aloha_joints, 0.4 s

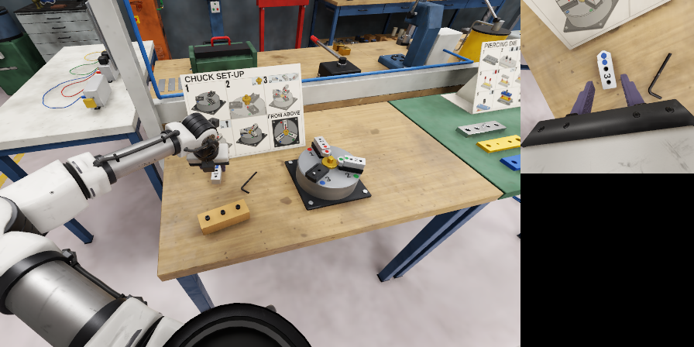R joints -57 99 95 112 -79 -66 -49, 789 -1 65, 39 -6 -92, -18 -98 -1, 48. Torso joints 634. Base. Head -14 46. Camera 248 -19 577, 68 -17 -72, -24 -97 0
[-0.999, 1.725, 1.662, 1.953, -1.372, -1.149, -0.847, 0.43, 0.634, 0.000, 0.000, 0.000, -0.243, 0.802]

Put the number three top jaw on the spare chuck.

[-1.002, 1.717, 1.669, 1.952, -1.360, -1.145, -0.848, 0.43, 0.634, 0.000, 0.000, 0.000, -0.243, 0.802]
